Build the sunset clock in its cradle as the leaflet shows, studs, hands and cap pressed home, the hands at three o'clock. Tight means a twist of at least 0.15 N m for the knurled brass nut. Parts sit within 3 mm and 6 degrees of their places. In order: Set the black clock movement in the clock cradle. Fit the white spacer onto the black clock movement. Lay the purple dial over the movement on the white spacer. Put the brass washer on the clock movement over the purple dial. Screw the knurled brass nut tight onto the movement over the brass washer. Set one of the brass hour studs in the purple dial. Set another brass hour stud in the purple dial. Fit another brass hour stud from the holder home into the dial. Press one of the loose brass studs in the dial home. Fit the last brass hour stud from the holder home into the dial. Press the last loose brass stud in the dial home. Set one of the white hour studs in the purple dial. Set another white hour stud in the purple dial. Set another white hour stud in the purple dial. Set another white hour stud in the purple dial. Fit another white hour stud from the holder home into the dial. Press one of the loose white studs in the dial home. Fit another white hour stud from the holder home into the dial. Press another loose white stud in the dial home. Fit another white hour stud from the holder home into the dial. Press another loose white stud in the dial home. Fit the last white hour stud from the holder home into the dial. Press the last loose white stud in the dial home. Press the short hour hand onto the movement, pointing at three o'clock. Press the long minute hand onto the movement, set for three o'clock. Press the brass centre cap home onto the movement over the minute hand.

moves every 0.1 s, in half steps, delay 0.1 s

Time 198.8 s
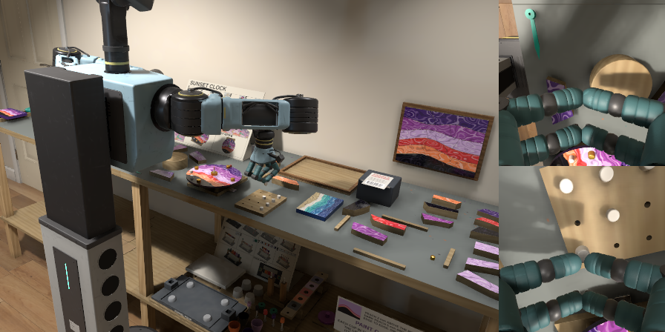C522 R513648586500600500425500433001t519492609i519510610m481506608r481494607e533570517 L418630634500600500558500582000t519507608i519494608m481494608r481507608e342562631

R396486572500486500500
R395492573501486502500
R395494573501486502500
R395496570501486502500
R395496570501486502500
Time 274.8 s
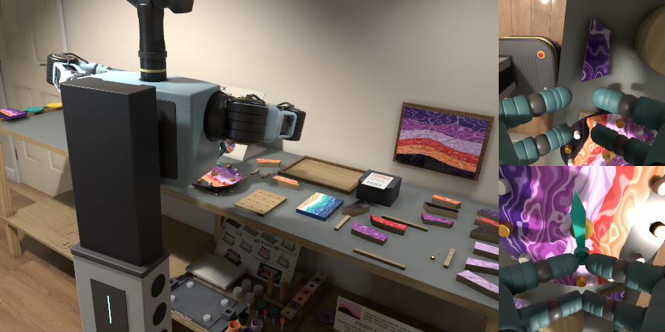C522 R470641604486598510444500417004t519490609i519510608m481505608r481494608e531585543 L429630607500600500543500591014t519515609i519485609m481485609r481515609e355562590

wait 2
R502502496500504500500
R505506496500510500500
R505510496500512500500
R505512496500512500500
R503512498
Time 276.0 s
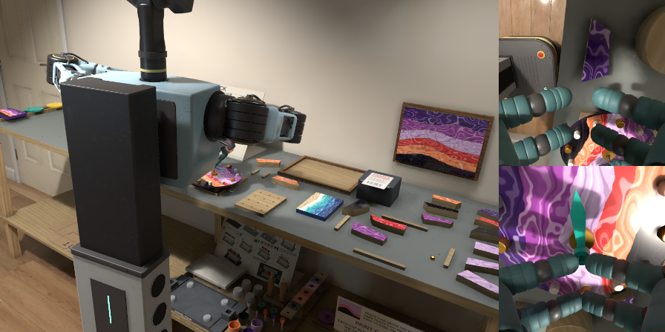C522 R471645604487599511437500422004t519490609i519510608m481505608r481494608e531587542 L428630607500600500543500591014t519515609i519485609m481485609r481515609e355562590

R500508497
hold
R502502496
R502502496
hold
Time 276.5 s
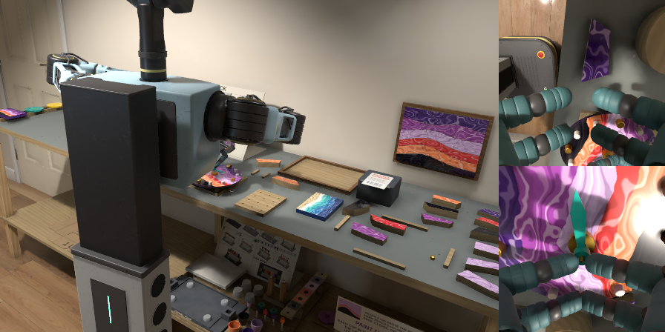C522 R471647604487599511437500422004t519490609i519510608m481505608r481494608e531588542 L428630607500600500543500591014t519515609i519485609m481485609r481515609e355562590

R502502499
R502502499
R500504497
R500504497
R500506497
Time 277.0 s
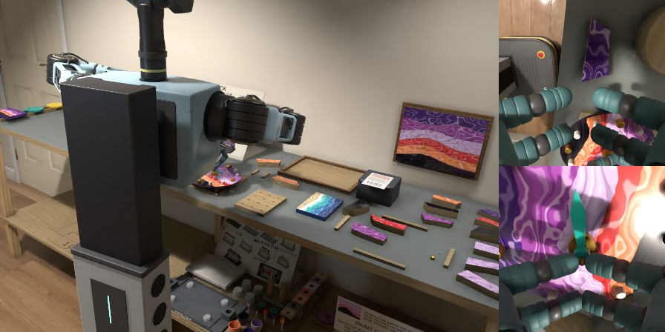C522 R471648604487599511437500422004t519490609i519510608m481505608r481494608e530588542 L428630607500600500543500591014t519515609i519485609m481485609r481515609e355562590

hold
R500504497
hold
hold
hold
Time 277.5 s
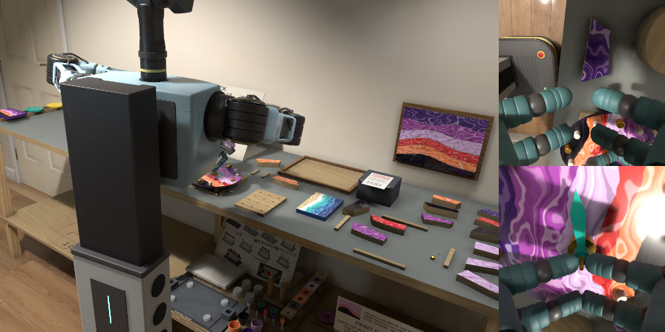C522 R471649604487599511437500422004t519490609i519510608m481505608r481494608e530589542 L428630607500600500543500591014t519515609i519485609m481485609r481515609e355562590

R500506497i500492494m500493496r500506496
R500514497t500507495i500488490m500490492r500510492
R502520496m500489492
R503526498r500511492
R503526498m500490491
Rt500508496i500489493
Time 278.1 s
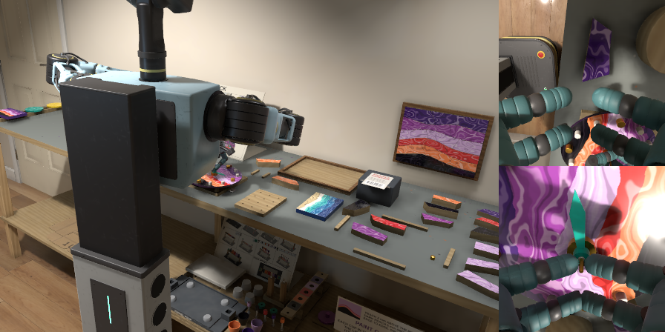C522 R471650604487599511437501422004t519490607i519510606m481505608r481494608e530589542 L428630607500600500543500591014t519515609i519485609m481485609r481515609e355562590

R502516496
R502510496
R502502496
R502498496
R502496496
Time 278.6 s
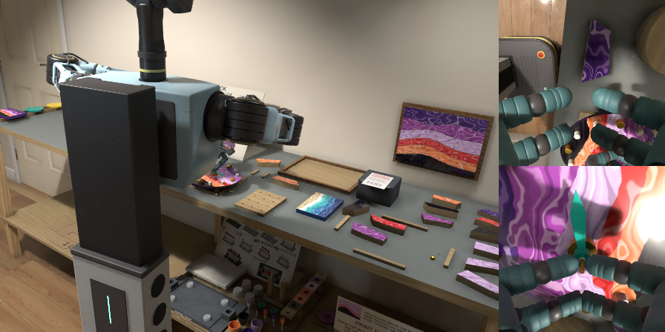C522 R471650604488599510437500422004t519490607i519511607m481505608r481494608e530589542 L428630607500600500543500591014t519515609i519485609m481485609r481515609e355562590

hold
hold
hold
Rt500504497i500494496m500495496r500505496 L485508504500516500500
R500498497t500500499i500500499m500500499r500500499 L469518512500536500500
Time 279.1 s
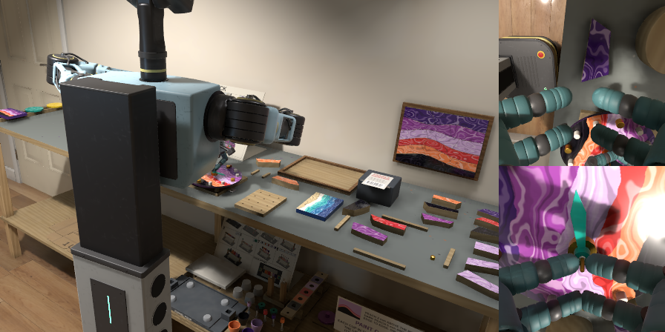C522 R471649604487599511437500422004t519490608i519510608m481505608r481494608e530589542 L428630607500600500543500590014t519515609i519485609m481485609r481515609e355562590

Rt500498500i500502500m500502500r500498500 L445534523500566500500
R500494497t500495500i500505500m500504500r500496500 L425544531500588500500
R500476497m500507500r500493500 L409554539500606500500
R505458493i500502500m500507500 L401560542501616502500
R528444478t500499501i500501501r500495501 L397562543503620500500
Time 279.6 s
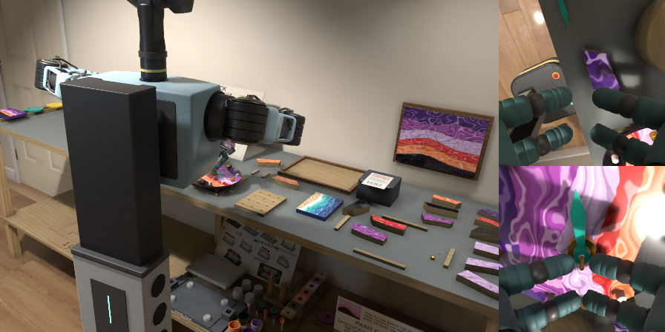C522 R471647604487599511437500422012t519486608i519515608m481510608r481489608e531588542 L414639614500600499586500551014t519515609i519485609m481485609r481515609e345567582

R556442458499498498500 L397562543503622500500
R581454441498494497500m500502501 L403558541501616502500
R595468430495488494500 L410552538501608502500
R600480426494486492500 L430542530501586502500
R600484426493486491500 L448530521503564500500
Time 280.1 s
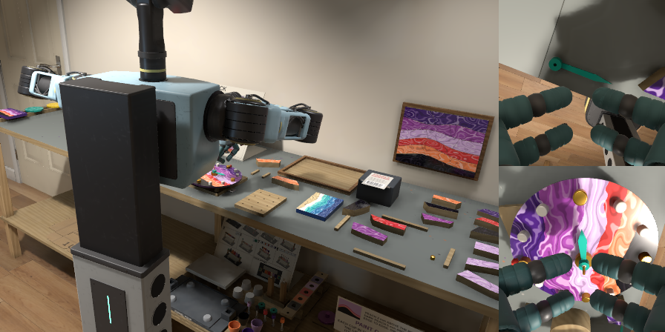C522 R485637594489599510441501419014t519485609i519515609m481515609r481486609e547583532 L392653624500600499594500466014t519515609i519485609m481485609r481515609e339570575

R601486425494488492500 L470516511503536500500
R601486425492488493500
R603486424494488492500
R602488422494488492500
R601488425494488492500 L502498499500500500500
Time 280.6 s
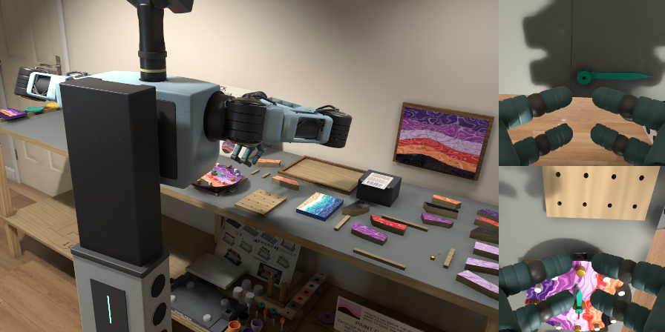C522 R508634578494600505449501414014t519485609i519515609m481515609r481486609e561580513 L386656626500600500585500447014t519515609i519485609m481485609r481515609e338571574

R600488426494490492500
R598488428494490492500
R594488428495490494500
R578490441493490495500
R558492454
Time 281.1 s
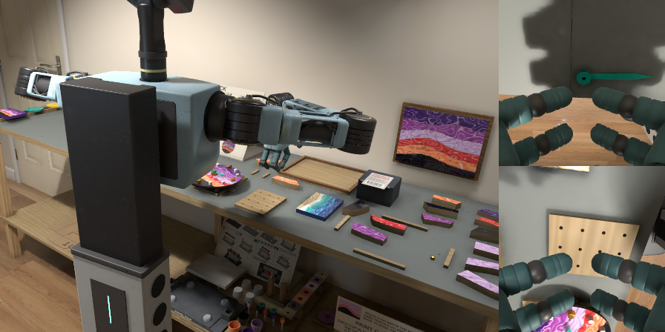C522 R529631562498600502456501410014t519485609i519515609m481515609r481486609e568576493 L387656626500600500585500447014t519515609i519485609m481485609r481515609e338571575

R535496473498496497500
R516498488
hold
hold
hold
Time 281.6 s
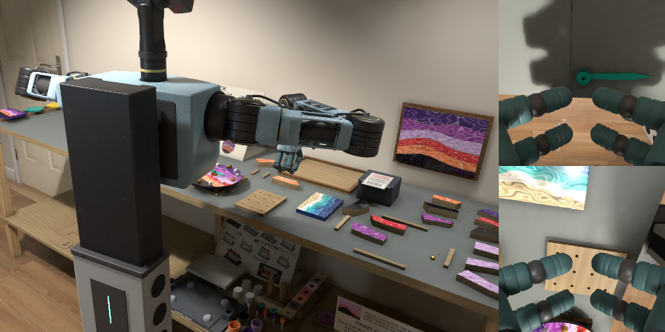C522 R535630558500600500458500409014t519485609i519515609m481515609r481486609e569575488 L387656626500600500585500447014t519515609i519485609m481485609r481515609e338571575

hold
L502498496
L505498496
hold
hold
hold
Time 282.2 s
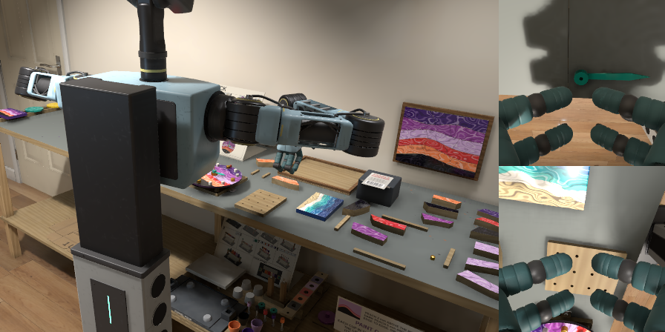C522 R535630558500600500458500409014t519485609i519515609m481515609r481486609e569575489 L387656626500600500585500447014t519515609i519485609m481485609r481515609e338571575

L499514498
L499526498
L499532498
L499528498
L499522498
L500516497
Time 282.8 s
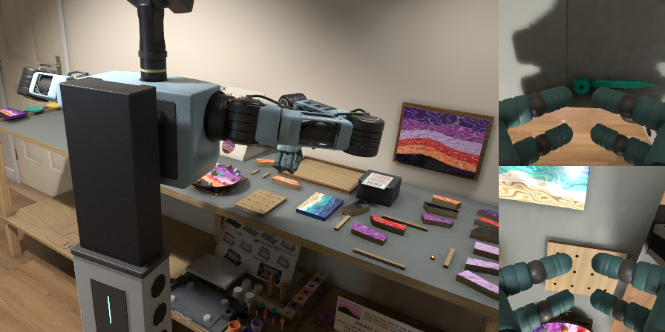C522 R535630558500600500458500409014t519485609i519515609m481515609r481486609e569575489 L387661626500600500585500447014t519515609i519485609m481485609r481515609e340572577

L500508497
Le503496508
hold
hold
hold
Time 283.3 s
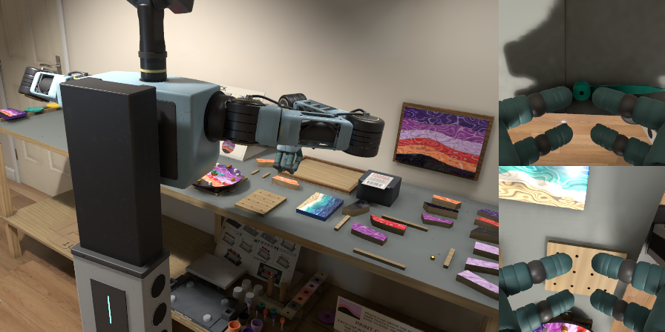C522 R535630558500600500458500409014t519485609i519515609m481515609r481486609e569575489 L387663626500600500585500447014t519515609i519485609m481485609r481515609e340571577

hold
Lt500495500i500505499m500505500r500495500
hold
Lt500495500i500505500m500505500r500495500
Lt500499500i500500501m500505500r500495500
Lt500501500i500499500m500505500r500495500
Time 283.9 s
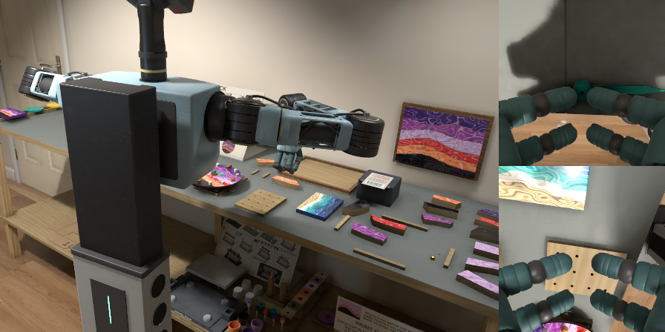C522 R535630558500600500458500409014t519485609i519515609m481515609r481486609e569575489 L387663626500600500585500447006t519511609i519489609m481489609r481511609e340571577

Lm500505500r500495500
Lt500499500i500501499m500501500r500499500
Lt500498499i500504498m500501498r500499498
Lt500497499m500502498r500498498
L499494498t500498499m500501498r500499498
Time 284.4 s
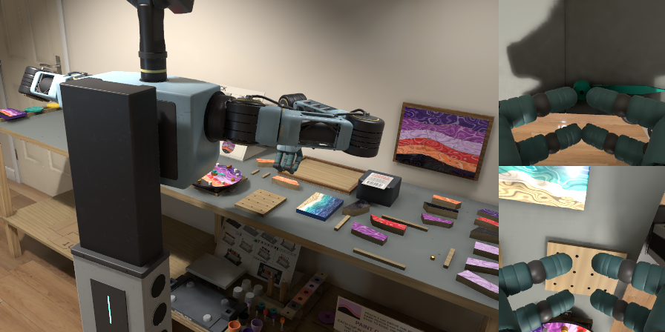C522 R535630558500600500458500409014t519485609i519515609m481515609r481486609e569575489 L387663626500600500585500447005t519510608i519490608m481493608r481507608e340571577

L503486498i500503499m500502499r500498499
L515468493
L534456488500496500500
L562452479500476500500t500498499
L592458471500452500500
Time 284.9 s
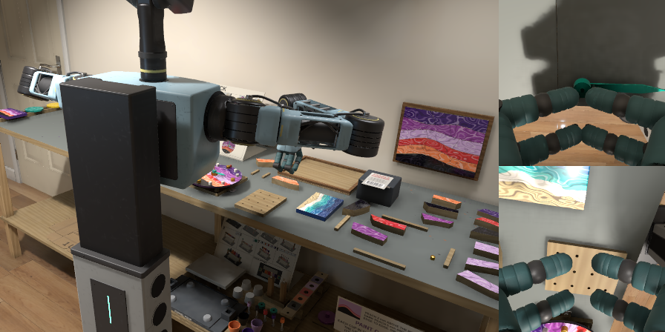C522 R535630558500600500458500409014t519485609i519515609m481515609r481486609e569575489 L392656624500600500587500451004t519510609i519490609m481493608r481507608e340570577

L616466462500436500500
L630472458500430500500i500504498e564488564
L638478455500430500500t500497498i500504497m500503498r500497498e579484568
L638478455499432498500i500505496m500504497r500496497
L639478454499432498500i500506496
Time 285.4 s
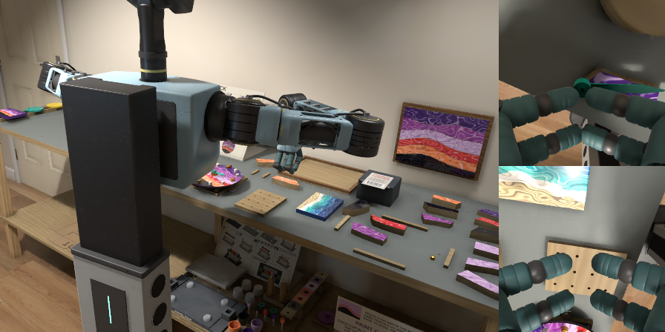C522 R535630558500600500458500409014t519485609i519515609m481515609r481486609e569575489 L421650616499600500600501499004t519510609i519490609m481494608r481506608e354568590

L639478454499432498500t500496498m500505497r500495497
L639478454499432498500
L638478455500432497500e622494541
Re500496503 L638478455502432499500t500496497
L638478455502432499500
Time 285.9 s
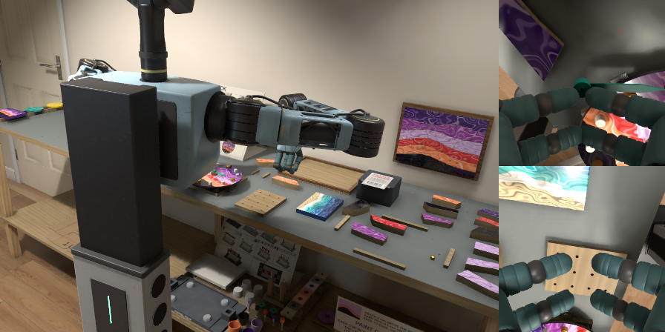C522 R535630558500600500458500409014t519485609i519515609m481515609r481486609e569575489 L452646606499600500587501549004t519510609i519490609m481494608r481506608e380566601

L632478457500436497500
L621482460500440497500
L595484468500452497500
L568488477500464497500
L536492487500480497500
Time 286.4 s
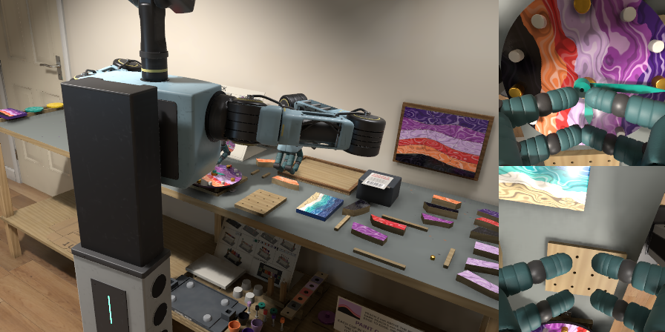C522 R536631558500600500458500409014t519485609i519515609m481515609r481486609e569574488 L477642598499600500560500580004t519510609i519490609m481494608r481506608e403567602

L513496494t500497498i500505496m500503498r500497498
Lt500498499i500503498m500501499r500499499
hold
L497500500
hold
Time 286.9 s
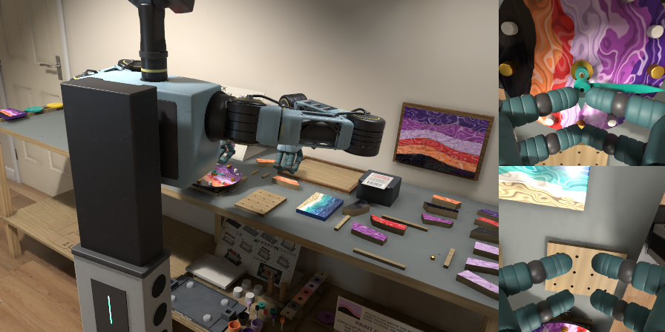C522 R535630558500600500458500409014t519485609i519515609m481515609r481486609e569574488 L479642598500600500557500582004t519510609i519490609m481494608r481506608e405567601

hold
L496500501
hold
L496500501
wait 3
L498502497500498500500
L499506498500496500500
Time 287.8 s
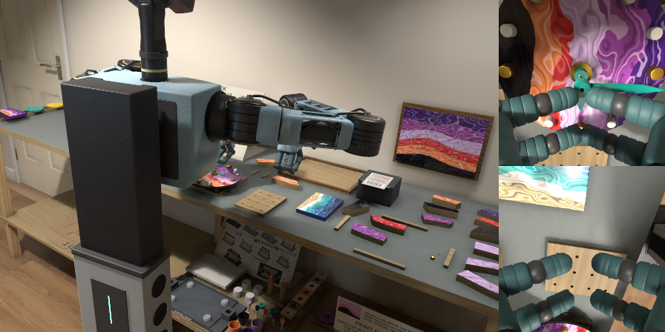C522 R535630558500600500458500409014t519485609i519515609m481515609r481486609e569574488 L479642598500600500557500582004t519510609i519490609m481494608r481506608e405567601

L500510497500494500500
L500510497
L500510497500496500500
L499508498
hold
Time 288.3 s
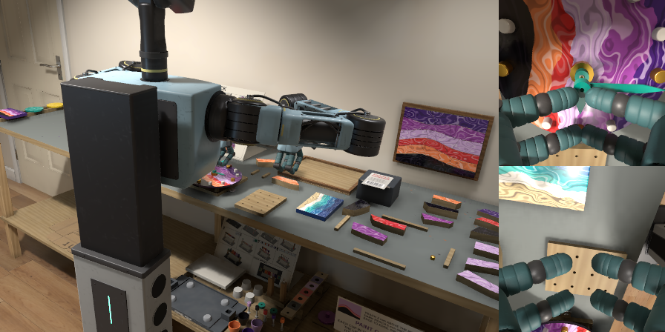C522 R535630558500600500458500409014t519485609i519515609m481515609r481486609e569574488 L479644598500600500554500584004t519510609i519490609m481494608r481506608e406568601

L497502500
L497502500
hold
L496502498
L498504497
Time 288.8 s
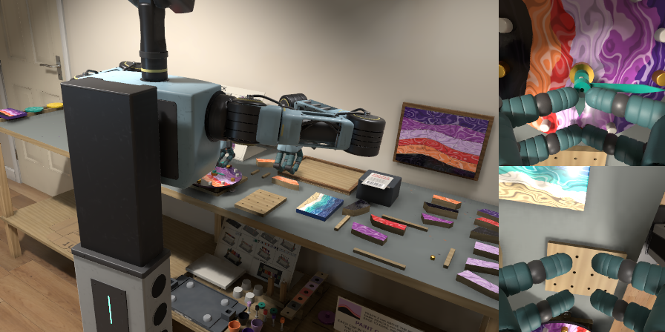C522 R535630558500600500458500409014t519485609i519515609m481515609r481486609e569574488 L479645598500600500554500584004t519510609i519490609m481494608r481506608e406568601

L499506498
L497508500
L497510500
L497510500
L499508498
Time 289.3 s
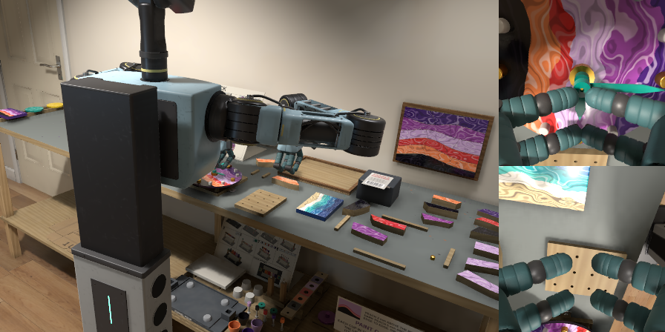C522 R535630558500600500458500409014t519485609i519515609m481515609r481486609e569574488 L479647598500600500554500584004t519510609i519490609m481494608r481506608e406569601

L499506498
hold
hold
L496508498i500504497
L496516498i500506496m500504498r500496498
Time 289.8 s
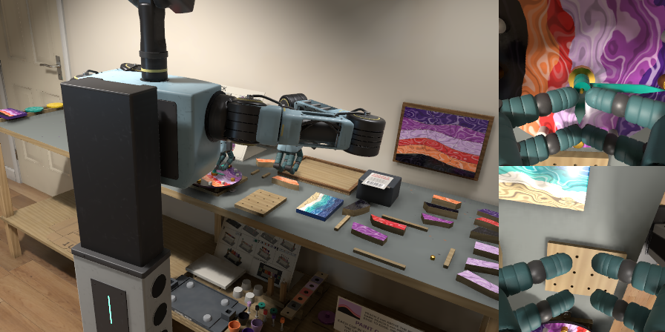C522 R535630557500600500458500409014t519485609i519515609m481515609r481486609e569574488 L479648598500600500554500584004t519510609i519490609m481494608r481506608e406570601

L496522498t500496498i500507495m500505497r500495497
L497526500t500495498i500508495m500506496r500494496
L499526498t500494497i500509495m500507494r500493494
Lt500494497i500510495m500508494r500492494
L496518498t500493497i500511494m500509493r500491493
